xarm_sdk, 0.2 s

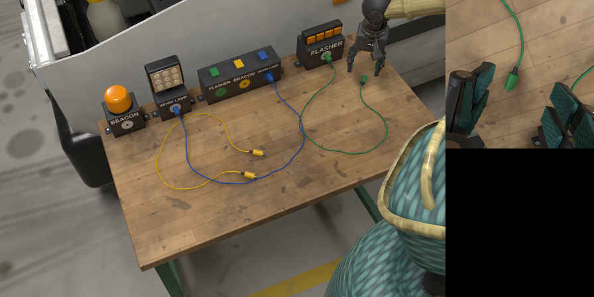R 621 -507 97, 6 -6 -100, 80 60 2, 64. Base. Camera 13 358 1148, 50 -28 -82, -60 -80 -9
arm.set_servo_cartesian([620.8, -507.1, 97.0, 179.0, 4.8, 127.0])
arm.set_gripper_position(487)
base.move(0.0, 0.0, 0.0)

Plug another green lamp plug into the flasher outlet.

arm.set_servo_cartesian([616.9, -513.1, 80.7, 180.4, 3.2, 123.9])
base.move(-0.1, 0.0, 0.0)
